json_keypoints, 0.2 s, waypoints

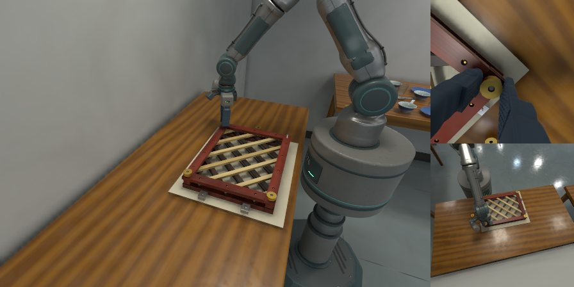R 510 -187 77, 0 -9 -100, 6 -99 9, 28. Base. Camera 585 742 576, -3 -83 -56, -100 3 2
{"arm": {"points": [509.5, -176.2, 196.0, 508.6, -163.7, 74.3, 511.4, -211.0, 78.7]}, "base": [0.0, 0.0, 0.000]}

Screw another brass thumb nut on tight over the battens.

{"arm": {"points": [511.4, -180.5, 195.6, 505.9, -162.0, 73.3, 522.1, -220.4, 78.9]}}
